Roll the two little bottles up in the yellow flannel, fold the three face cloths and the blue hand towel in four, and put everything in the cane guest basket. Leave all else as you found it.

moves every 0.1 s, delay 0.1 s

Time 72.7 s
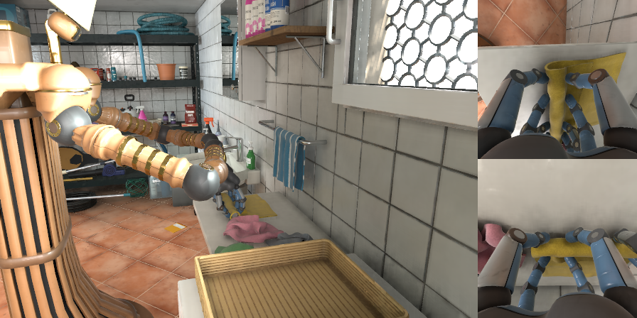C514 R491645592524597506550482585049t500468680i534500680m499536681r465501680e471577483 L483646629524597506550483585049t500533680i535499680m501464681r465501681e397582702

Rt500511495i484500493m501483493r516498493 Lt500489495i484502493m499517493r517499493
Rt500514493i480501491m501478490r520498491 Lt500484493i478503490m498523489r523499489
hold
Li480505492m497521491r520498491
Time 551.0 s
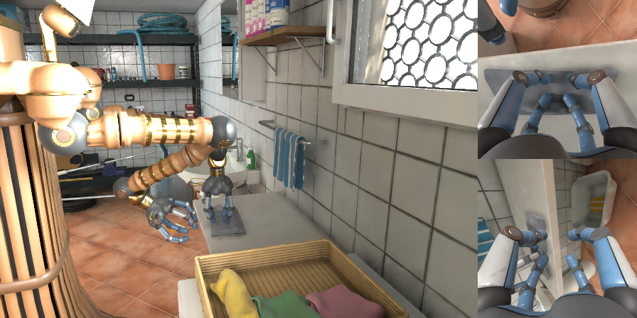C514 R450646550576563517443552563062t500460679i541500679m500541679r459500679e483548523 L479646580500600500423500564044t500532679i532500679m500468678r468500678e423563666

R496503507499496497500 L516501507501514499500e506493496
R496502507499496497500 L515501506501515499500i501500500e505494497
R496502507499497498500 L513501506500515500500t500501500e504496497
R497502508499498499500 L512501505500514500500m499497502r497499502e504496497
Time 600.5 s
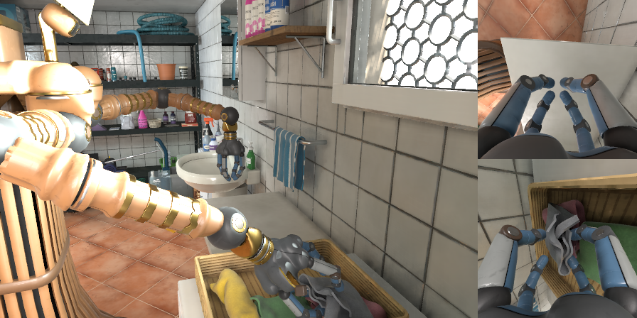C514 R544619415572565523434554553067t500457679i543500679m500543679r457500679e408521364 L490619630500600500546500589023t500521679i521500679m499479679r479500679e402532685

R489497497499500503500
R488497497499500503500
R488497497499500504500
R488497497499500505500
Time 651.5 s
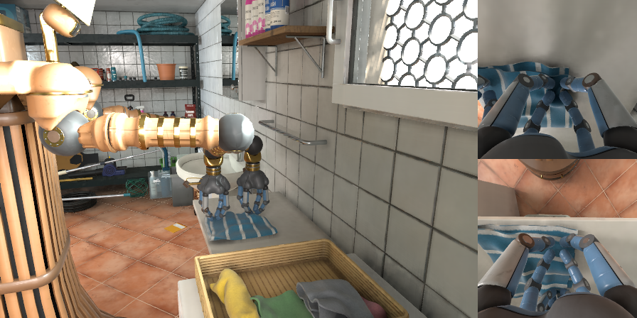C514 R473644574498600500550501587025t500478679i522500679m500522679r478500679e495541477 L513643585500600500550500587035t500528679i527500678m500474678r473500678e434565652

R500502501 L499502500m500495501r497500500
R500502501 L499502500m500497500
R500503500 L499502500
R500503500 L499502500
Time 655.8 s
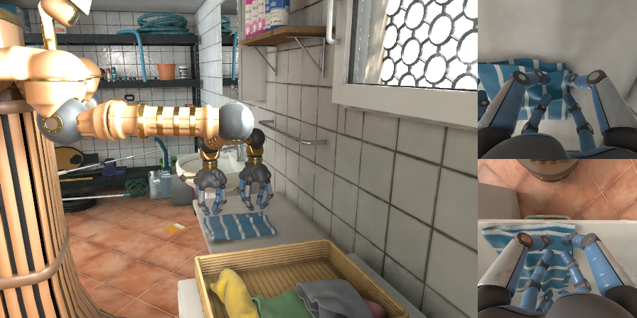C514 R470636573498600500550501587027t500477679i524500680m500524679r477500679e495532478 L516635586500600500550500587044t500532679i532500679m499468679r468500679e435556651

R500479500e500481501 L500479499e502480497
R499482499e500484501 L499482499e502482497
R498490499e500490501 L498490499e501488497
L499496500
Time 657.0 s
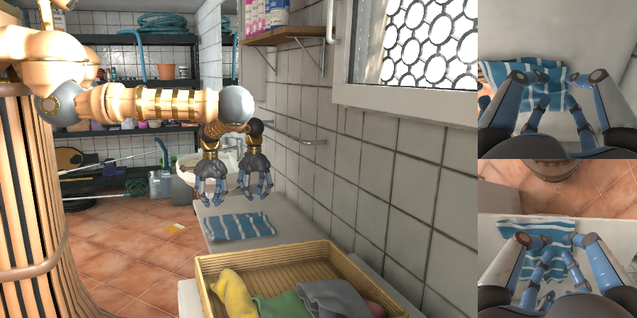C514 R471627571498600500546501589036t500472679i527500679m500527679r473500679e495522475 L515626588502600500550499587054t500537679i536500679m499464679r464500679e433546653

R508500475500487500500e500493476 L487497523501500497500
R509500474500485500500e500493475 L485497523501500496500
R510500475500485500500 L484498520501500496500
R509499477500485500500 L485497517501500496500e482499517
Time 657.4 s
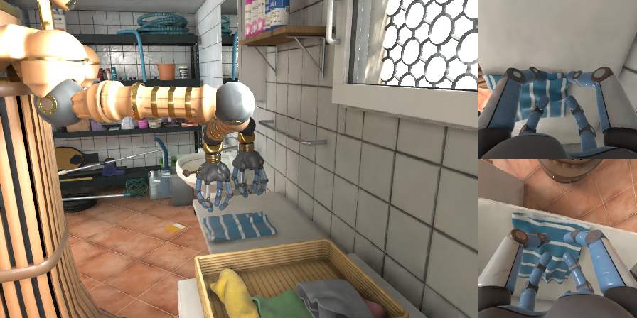C514 R475628560498600500528501596044t500469679i532500679m500531679r469500679e495519465 L510625598507600502550495587062t500541679i540500679m499459679r459500679e425546663

R509499480500485500500 L486498512502500496500
R508500482500486500500 L485499507502500496500
R509501484500486500500 L484500503502500494500
R511500486500485500500 L483500500502500492500
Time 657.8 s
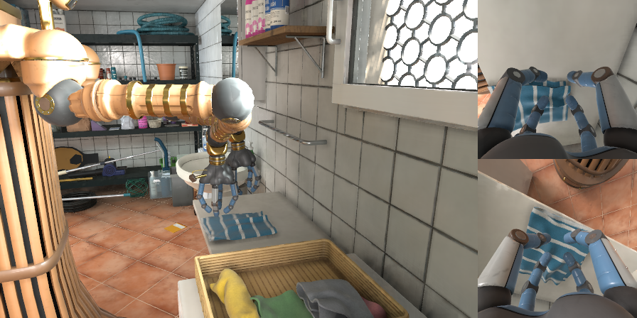C514 R479628550498600500503500600044t500469679i532500679m500532679r468500679e494517455 L503624604515599504549489586062t500541679i540500679m499459679r459500679e415546672

R512501488500485500500 L479501497502500491500
R514501490500485500500e499496494 L475501495503500490500
R516502491500485500500 L473501494503500490500
R517502492500486499500 L471502493502500491500
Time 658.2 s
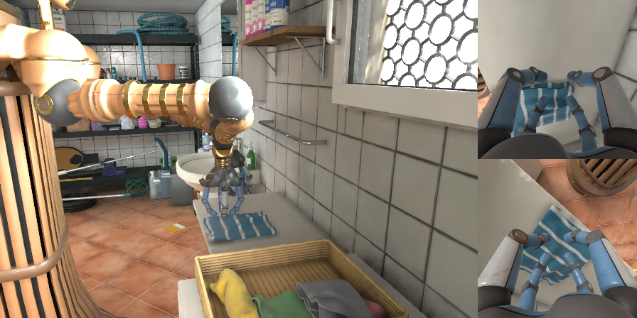C514 R486628546498600500479500598044t500469679i532500679m500532679r468500679e493515450 L494625603530595508547478586062t500541679i540500679m499459679r459500679e405549677

R516503494501486500500 L470503492502500491500
R516502496501485500500 L469503491503500490500
R514502498500485499500 L469504491503500491500
R513502501500486499500 L469504490503500491500
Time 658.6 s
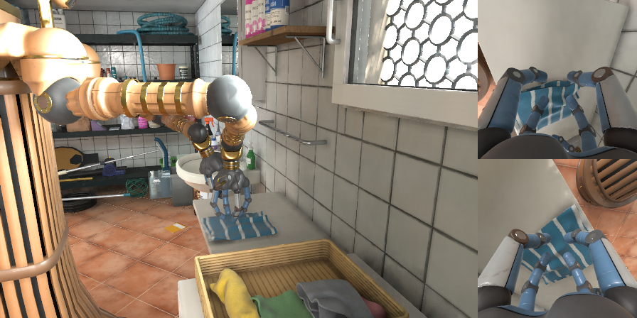C514 R493630543498600500457499590044t500469679i532500679m500532679r468500679e493515449 L482626599543589511543469585062t500541679i540500679m499459679r459500679e397554680

R512503505500486500500e502502510 L467506487503500490500
R510504509500486500500e503503514 L464507482503500490500e494519497
R509505514500486499500 L463509478503500490500
R508505517501486499500 L464512474503500489500
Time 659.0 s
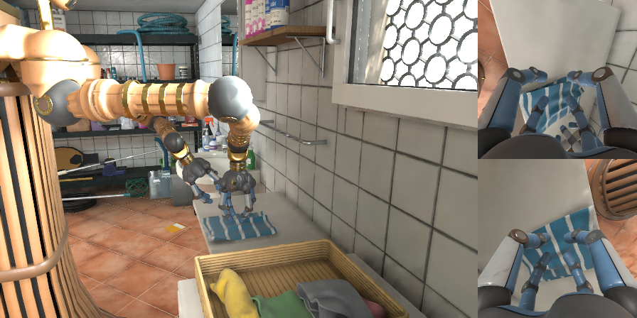C514 R499632546498600499438499579044t500469679i532500679m500532679r468500679e494517454 L468628593557581515537459583062t500541679i540500679m499459679r459500679e393563679

R505507518501486500500 L468515474504499489500
R504507517500486500500 L475516476504499490500
R501508515500488500500 L486517482503500491500
R498508513501490499500 L495518488502500492500
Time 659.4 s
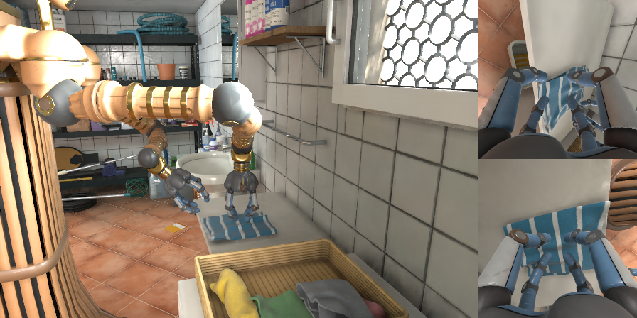C514 R501634553498600499424499565044t500469679i532500679m500532679r468500679e495520459 L456634584568571518530451582062t500541679i540500679m499459679r459500679e395573673

R497509513501492499500e501507515 L499519490502500493500
R496510512500493500500e501506517 L500520491502500494500
R496510511500494500500 L501520494502500495500
R497509508501496499500 L502518496501500496500
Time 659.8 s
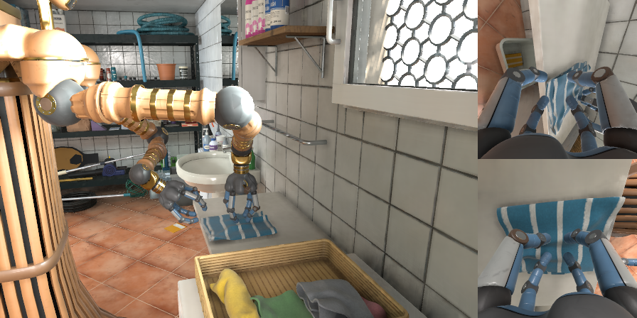C514 R500640560498600499415499553044t500469679i532500679m500532679r468500679e495524468 L456643579576562521524444580062t500541679i540500679m499459679r459500679e397581665

R497506506501497499500 L502513496501501497500
R497504504500498500500 L501509497500500498500
L499504499500500499500
hold
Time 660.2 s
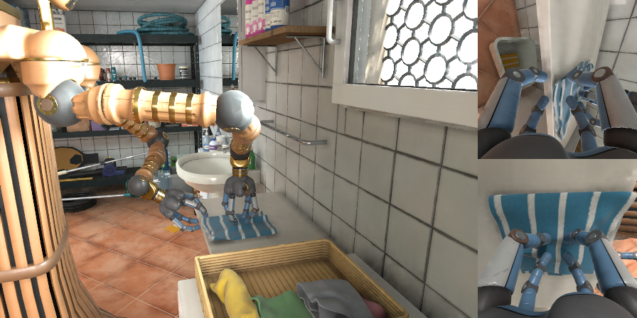C514 R499642563498600499413499550044t500469679i532500679m500532679r468500679e495525469 L457648578578559521522443579062t500541679i540500679m499459679r459500679e397583663

R500499499
hold
L500500499
hold
hold
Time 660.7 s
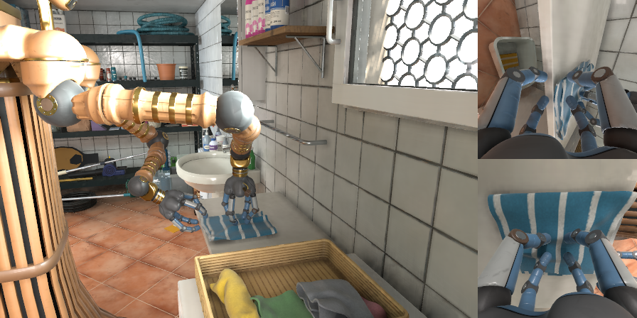C514 R499642563498600499413499550044t500469679i532500679m500532679r468500679e495525469 L457649578578558521522443579062t500541679i540500679m499459679r459500679e397583663

R500499499 L499499500
hold
R499499499
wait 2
R499501499
R499502499
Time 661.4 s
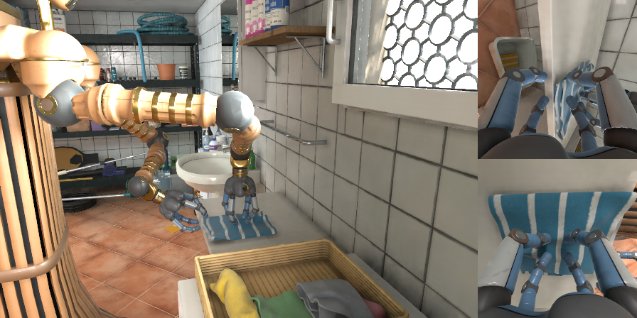C514 R499643562498600499413499550044t500469679i532500679m500532679r468500679e495526469 L457649578578559521522443579062t500541679i540500679m499459679r459500679e397583664

R499503499
R499504500
R499505500
R499505499
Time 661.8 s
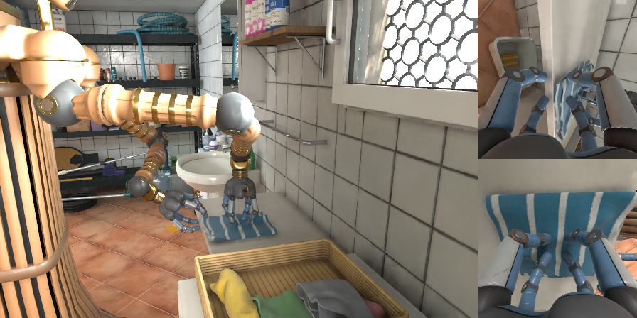C514 R499645562498600499413499550044t500469679i532500679m500532679r468500679e495527470 L457649578578559521522443579062t500541679i540500679m499459679r459500679e397583664

R499504499
R499503499
R499503500
hold
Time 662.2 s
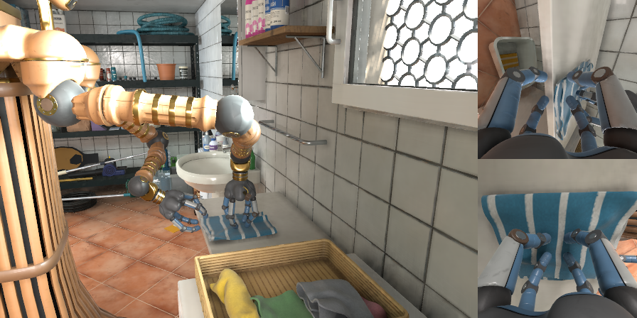C514 R499646562498600500413499550044t500469679i532500679m500531679r469500679e495528470 L457649578578559521522443579062t500541679i540500679m499459679r459500679e397583664

hold
R499501499
Ri500501500
hold
Rt500499499i500501499
hold
Rm499501501r499500500
hold
Rm499499500r502500499
R498501501t500503499i495500498m500493497r507500497
R497501504t500506498i489500496m500488495r512500496
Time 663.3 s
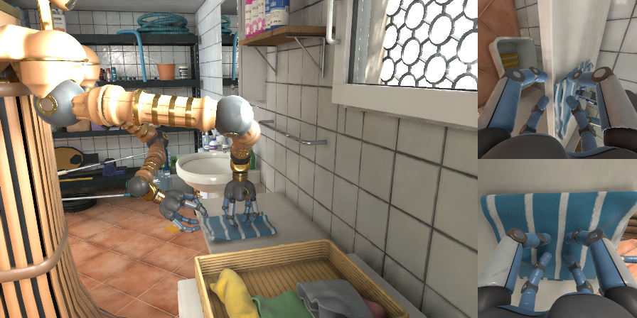C514 R499647563498600500413499550042t500469678i531500678m500530678r470500678e495529470 L457649578578559521522443579062t500541679i540500679m499459679r459500679e397583664

R496500506t500508497i487500495m500487494r513500495e500500509
R494500507i491500496m500492496
R493500508t500502500i498500500m500498500r502500500
R492499507t500499501i503500502m500503502r497500502
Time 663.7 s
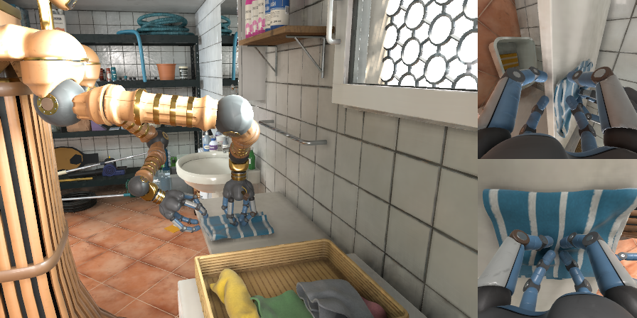C514 R498647565498600499413499550024t500476675i520500674m500519673r482500673e495528472 L457649578578559521522443579062t500541679i540500679m499459679r459500679e397583664

R492499505t500498502i504500503m500505503r495500503
R492499503t500498501i504500502
R491499502t500498501m500504502r496500502
R489500500i503501502
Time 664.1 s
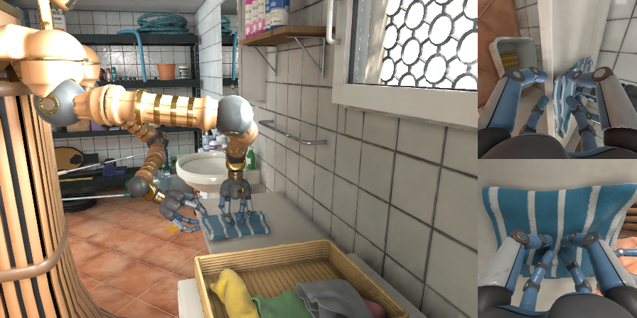C514 R494646568498600499413499550032t500473678i524499676m500524676r478500676e495529475 L457649578578559521522443579062t500541679i540500679m499459679r459500679e397583664

R488500499i503501502m500502502r497500502
R489500498
R489500497t500499501m500502501r497500502e500500501
R489500497i502500501e500499501
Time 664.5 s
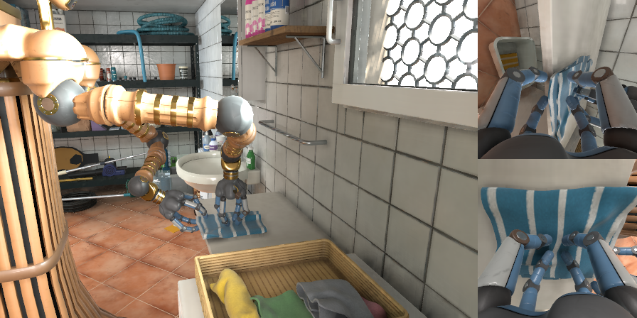C514 R489646567498600500413499550034t500472678i526500678m500525678r476500677e495528475 L457649578578559521522443579062t500541679i540500679m499459679r459500679e397583664

R489500497
R489500497
R491500497
R492500497
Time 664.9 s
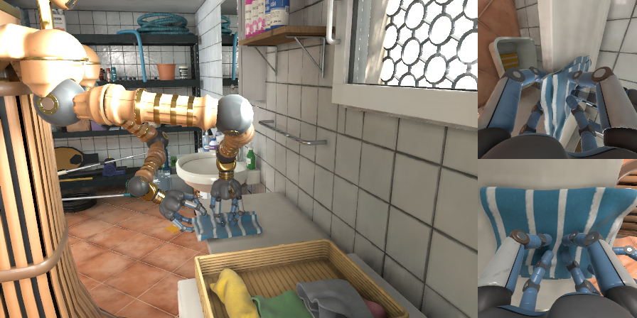C514 R485646566498600500413499550036t500471679i526500678m500526678r476499678e495528474 L457649578578559521522443579062t500541679i540500679m499459679r459500679e397583663

R493500497
R495500498
hold
hold
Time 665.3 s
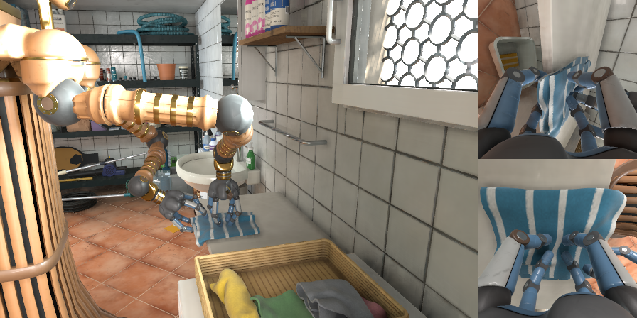C514 R484646566498600500413499550036t500471679i526500678m500526678r476499678e495528474 L457649578578559521522443579062t500541679i540500679m499459679r459500679e397583663

hold
R499500500500499500500
R499500500500498500500
R499500500500498500500
R499500501500497500500
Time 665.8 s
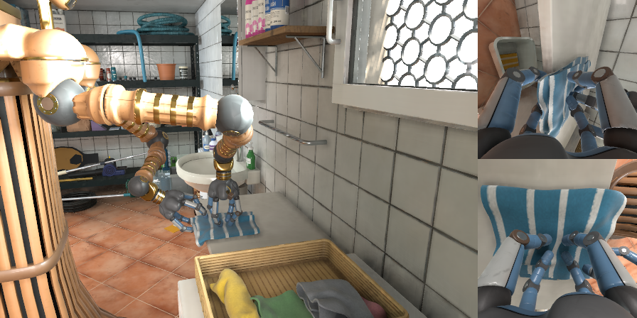C514 R483646566498600499412499548036t500471679i526500678m500526678r476499678e495528474 L457649578578559521522443579062t500541679i540500679m499459679r459500679e397583663

R498500502500496500500
R498500502501496500500
R499501501501495500500
R499501501500495500500e500499506
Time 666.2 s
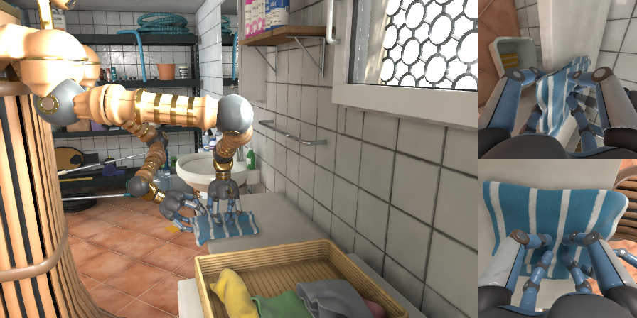C514 R483646567498600500409499542036t500471679i526500678m500526678r476499678e495528475 L457649578578559521522443579062t500541679i540500679m499459679r459500679e397583663

R498500502500496500500
R498500502500496500500
R498501502500495500500
R499501502501496500500
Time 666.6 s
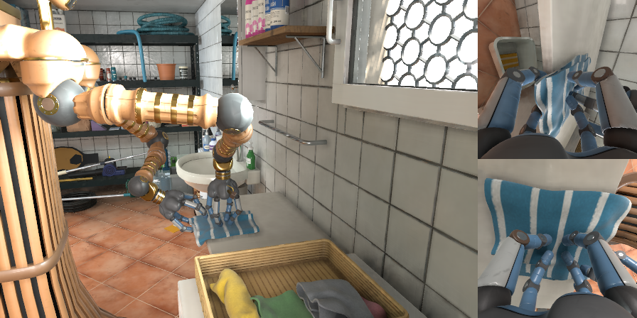C514 R483647568498600499407499536036t500471679i526500678m500526678r476499678e495527477 L457649578578559521522443579062t500541679i540500679m499459679r459500679e397583664

R499500502501496500500
R498500501500497500500
R499501501500498500500
R499501501500498500500
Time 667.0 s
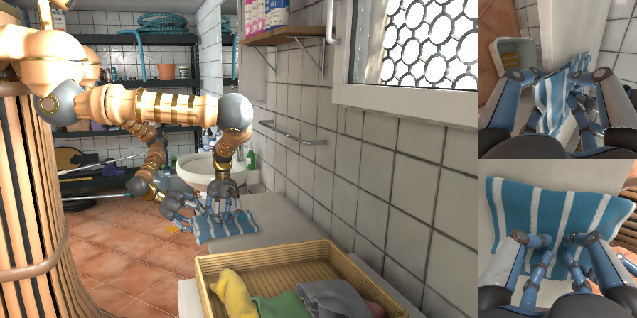C514 R483647568499600499405499532035t500471679i526500678m500526678r476499678e495527477 L457649578578559521522443579062t500541679i540500679m499459679r459500679e397583664

hold
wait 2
Lt500494500i494500500m501505500r505500500
hold
Lt500494500i494500500m500505500
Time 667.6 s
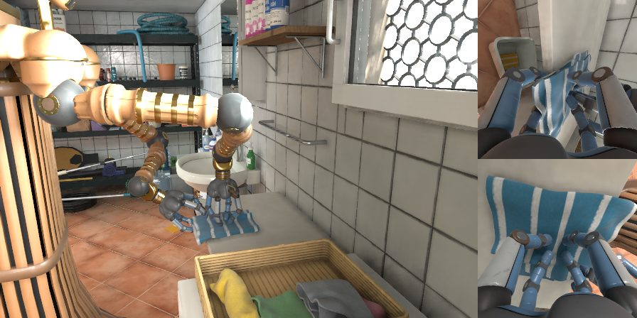C514 R483647568499600499405499531035t500471679i527500678m500526678r476499678e495527477 L457649578578559521522443579060t500539679i539500679m500460679r460500679e397583664

Lt500494500i494500500m500505500r505500500
Lt500494500i494500500m500505500r505500500
Lt500494500i494500500m500505500r505500500
Lt500494500i493500499m500506500r505500500
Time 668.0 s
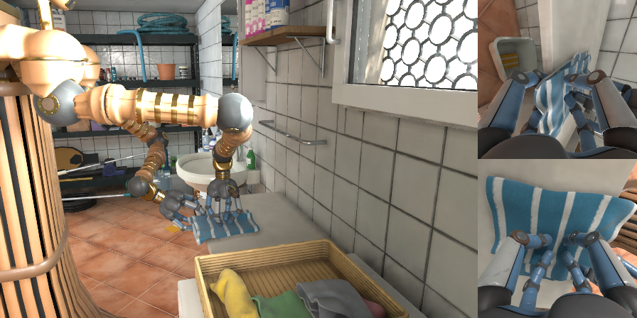C514 R483647568499600499405499531035t500471679i527500678m500526678r476499678e495527477 L457649578578559521522443579043t500530679i532500680m500467679r467500679e397583663

Lt500494500i493501499m500506500r505500500
Lt500494500i493501499m500506500r505500500
Lt500494499i493501499m500507499r505500500
L501499500t500494500i493501499m499507499r505500500
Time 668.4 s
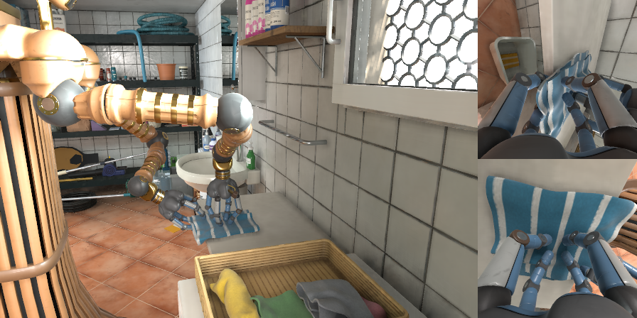C514 R483646568499600499405499531035t500471679i527500678m500526678r476499678e495527477 L456649578578559521522443579031t500522679i527499680m501471680r473500679e397583663

Lt500495500i492501499m499508499r505500500
Lt500495500i492501499m499507499r505500500
Lt500494500i491501499m499508499r505500500
Lt500494500i490501498m499509499r506500500
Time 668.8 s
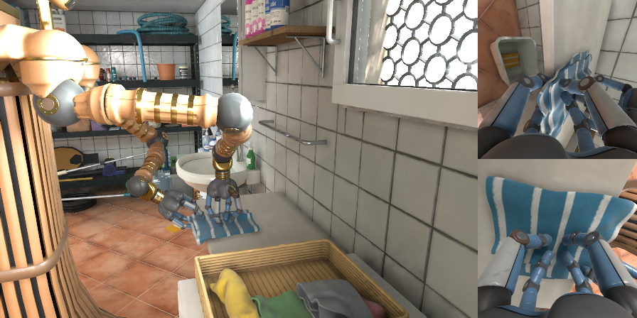C514 R483646568499600499405499531035t500471679i527500678m500526678r476499678e495527477 L456649578578559521522443579020t500516679i524499681m501476680r478500679e397583663

Lt500494499i489501497m499509498r506500499
Lt500493499i489502497m499510498r506500499
Li489502497m498511497r506500499
Lt500498498i489502497m498511497r506500500
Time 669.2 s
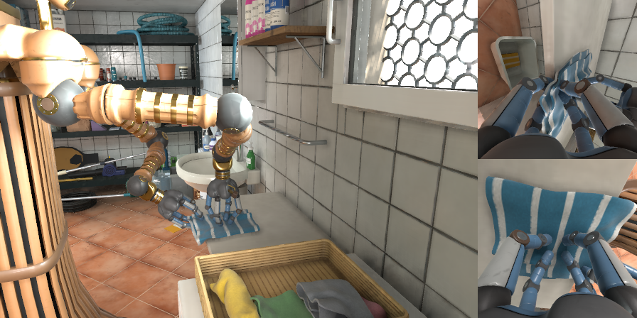C514 R483646568499600499405499531035t500471679i526500678m500526678r476499678e495527477 L456649577578559521523443579014t500512681i520498682m502479682r484500679e397583663

Li493503497m498512497r506500500
Lm498513496r507500499
Li493502496m498514496r509500498
Lm497515498r504499498
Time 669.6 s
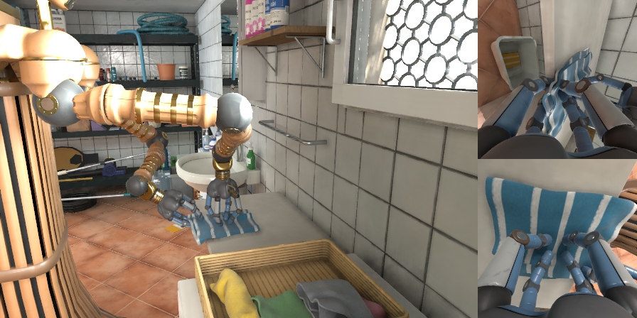C514 R483646568499600499405499531035t500471679i526500678m500526678r476499678e495527477 L455648577578559520523443579013t500514680i520499682m503481683r487501681e397583664

Lm497515498
Lt500491496i485501493m497518490r514499493
Lt500486493i477501488m496524483r523499488
Lt500483490i472501484m496530478r528499483
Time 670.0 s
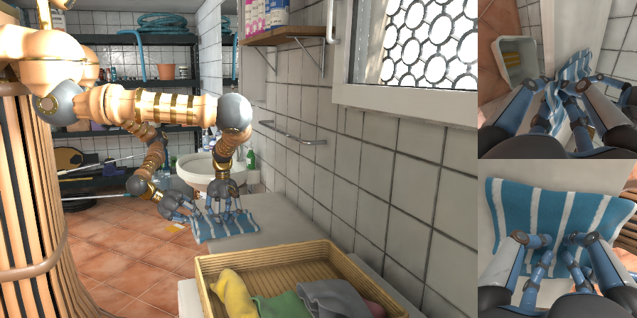C514 R483646568499600499405499531035t500471679i526500678m500526678r476499678e495527477 L455648577578560519523444579009t500513680i519499682m504485686r486501681e397583664

Lt500484490i472502484
hold
L504500502m493528482
hold
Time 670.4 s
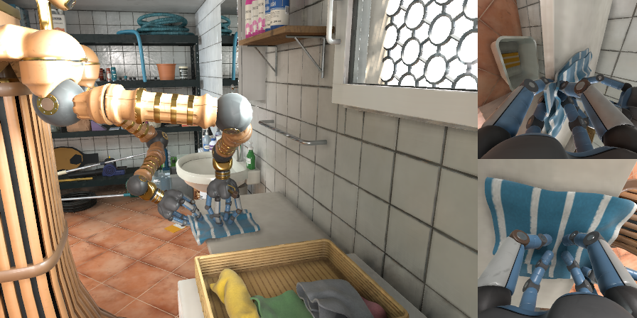C514 R483647568499600499405499531035t500471679i527500678m500526678r476499678e495527477 L456648577578559520523443579005t500511679i517497681m507486682r491500680e397583664

L503499502
hold
L502499502
hold
L502499501
L501499501
L501498501
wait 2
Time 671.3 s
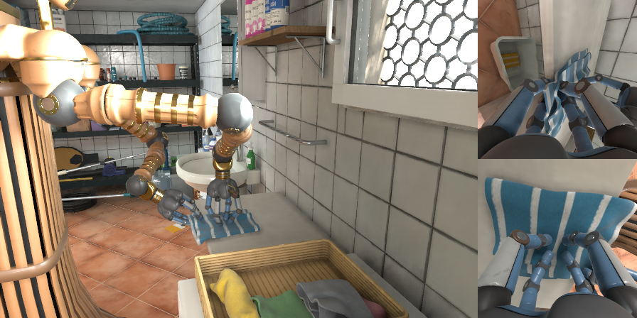C514 R483647568499600499405499531035t500471679i527500678m500526678r476499678e495527477 L455648577578559521522443579005t500511679i517497681m507486682r491500680e397583663

L500498500
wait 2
L500499500
L500498500
hold
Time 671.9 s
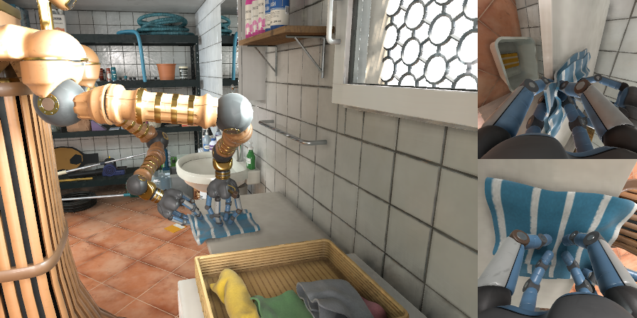C514 R483647568499600499405499531035t500471679i527500678m500526678r476499678e495527477 L455647577578559521522443579005t500511679i517498681m507486682r491501680e397583663

hold
hold
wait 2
R500496500t500498500i503500501m500503501r496501501 L500499500
R500491499t500490501i512500502m500512502r486501502 L499497500
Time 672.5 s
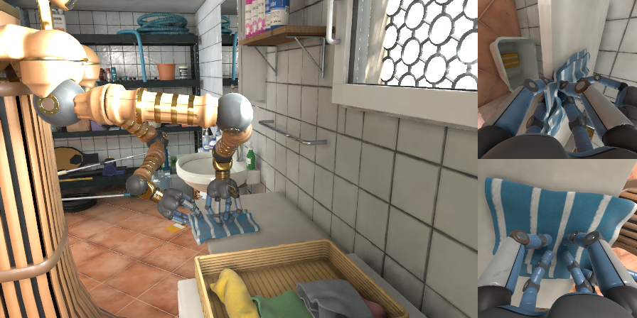C514 R483646568499600499405499531036t500471679i527500678m500527678r475499678e495527477 L455647577578559521522443579005t500511679i517498681m507486682r491501680e397583664

R501486498t500481500i521500501m500521501r477501501 L499496499
R501482496t500480500i522500500m500522500r477500500 L499496499t500486492i476502487m493525485r521499487
R501479491501502498500e501484489 L499496499t500485491i475502485m493527483r523499485
R501478486502505496500e501479483 Lt500489494i481502489m493520488r517499490
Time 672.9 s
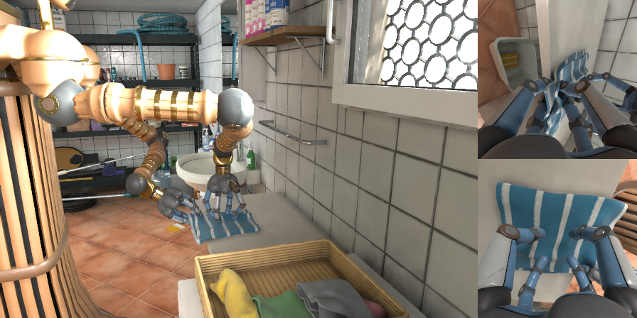C514 R483639567500600500405500532080t500450679i549500679m500549679r451500679e495522474 L456646578578559521522443579005t500511679i516498681m507487682r491501680e398582664

R500478476503507493500 Lt500492496i485502492m493516491r513499493
R499480467503509491500
R497483464503510491500
R494487467503509491500
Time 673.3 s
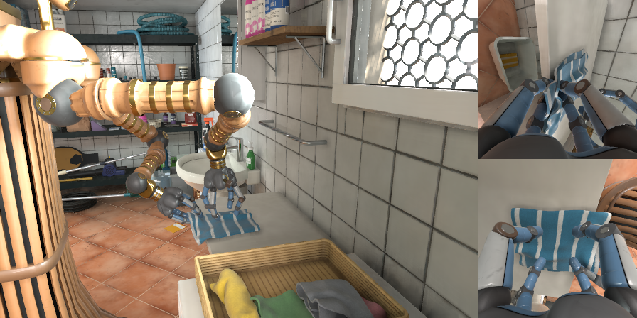C514 R484631556511599504410508542084t500448679i552500679m500552679r448500679e495514464 L455645578578558521522443579006t500512680i517497681m507486682r490501680e398582664

R489494475503506490500
R485500483503504488500e499502497
R481503487503502487500e501506503
R478505489503500487500
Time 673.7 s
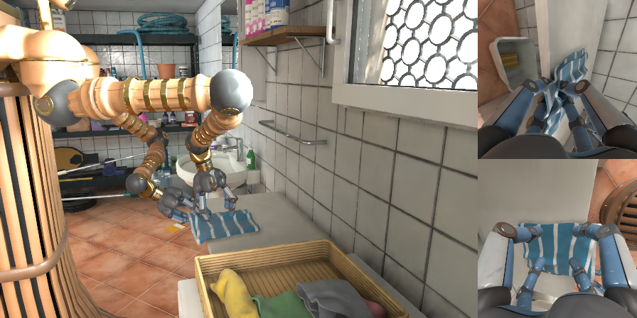C514 R479629545530595508417522551084t500448679i552500679m500552679r448500679e494513456 L456645578578558521522443579006t500512679i517497681m507486682r490501680e398582664

R476507490503500487500
R476509490503500486500
R476511492503500486500 L499499499
R475514494503500486500
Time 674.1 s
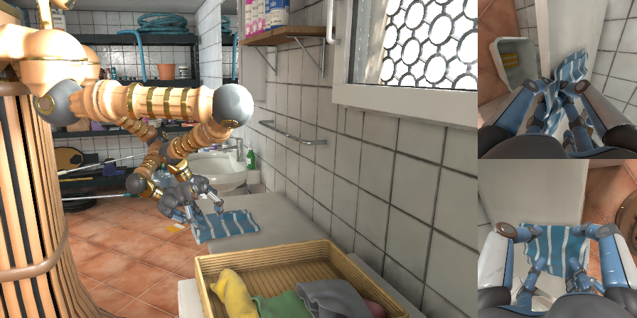C514 R469632542548587513422535553085t500448679i552500679m500552679r448500679e495524462 L455645577578558521522443579006t500512679i517497681m507486682r490501680e398582664

R474518494503500486500
R476522495503500486500
R481523498503500486500
R488522499503500487500e490538532
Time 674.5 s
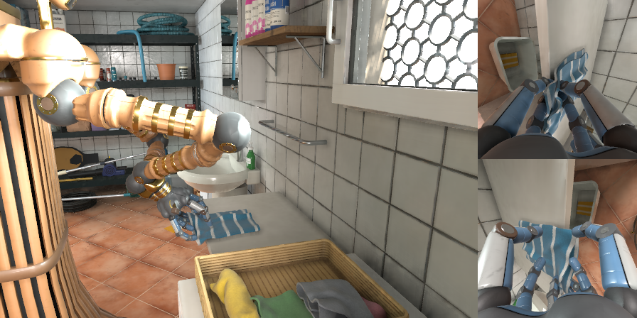C514 R460641540565574518431547555085t500448679i552500679m500552679r448500679e492544476 L455645577578559521522443579006t500511679i517497681m507486682r490501680e398582664

R493520500502500490500e491529525
R496519501501500492500e492524518
R498516501501500494500e492519513
R498512501501500495500e494514510
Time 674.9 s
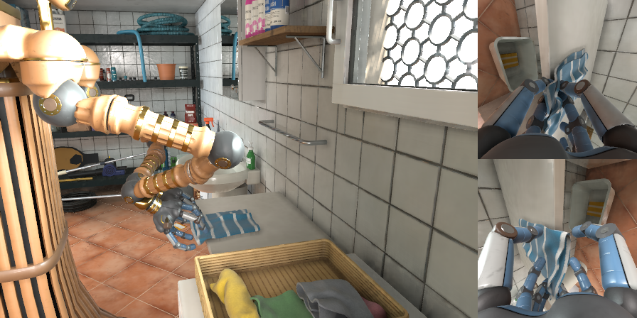C514 R459649541574565520437554556085t500448679i552500679m500552679r448500679e488555484 L455645577578558521522443579006t500511679i517497681m507486682r490501680e398583664

R498509501501500496500
R499506500
hold
hold
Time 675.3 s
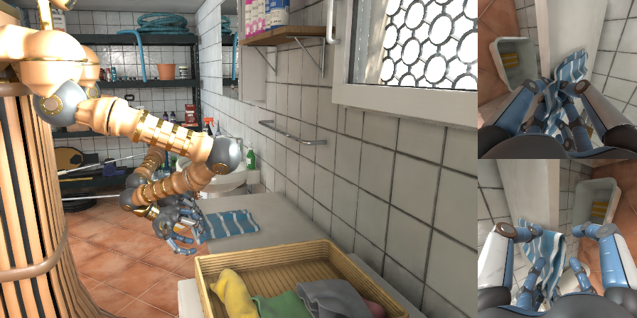C514 R458652541576562521439556557085t500448679i552500679m500552679r448500679e487559487 L455645577578558521522443579006t500511679i517497681m507486682r490501680e398583664

hold
R500500501
R502501503500500499500
R503502504
R505502504
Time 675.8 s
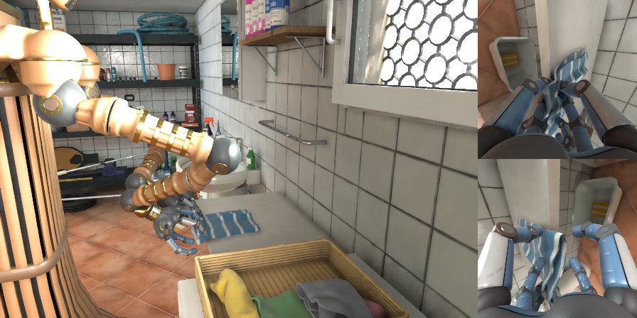C514 R459652542576561521440556557085t500448679i552500679m500552679r448500679e487559487 L455645577578558521522443579006t500511679i517497681m507486682r490501680e398583664

R507502503501500499500
R508501502
R508500502
R509499503
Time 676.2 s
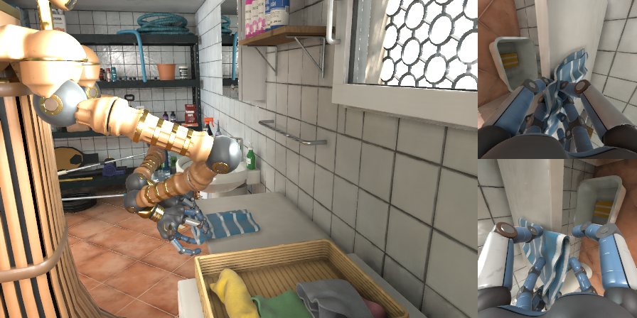C514 R463653544577560521440556557085t500448679i552500679m500552679r448500679e487558487 L455645577578558521522443579006t500511679i517497681m507486682r490501680e398583664

R508499502
R507499501
R505499500
R503499500
